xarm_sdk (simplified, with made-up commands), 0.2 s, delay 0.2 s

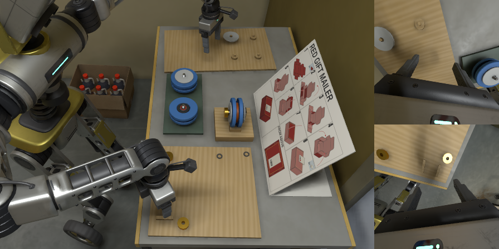R 481 -198 142, 0 0 -100, 76 -65 0, 81. L 407 490 100, 11 -2 -99, -17 -99 1, 84. Base. Camera 665 -483 909, -21 56 -80, 94 35 0
right.set_servo_cartesian([481.3, -198.0, 141.8, 179.9, -0.1, 49.7])
right.set_gripper_position(626)
left.set_servo_cartesian([407.1, 490.5, 99.8, 179.7, -6.2, -9.6])
left.set_gripper_position(651)
base.move(0.0, 0.0, 0.0)

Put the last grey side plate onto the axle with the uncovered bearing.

right.set_servo_cartesian([481.3, -198.0, 141.7, 179.9, 0.0, 49.7])
left.set_servo_cartesian([433.9, 590.3, 90.1, 180.0, -9.6, 1.3])
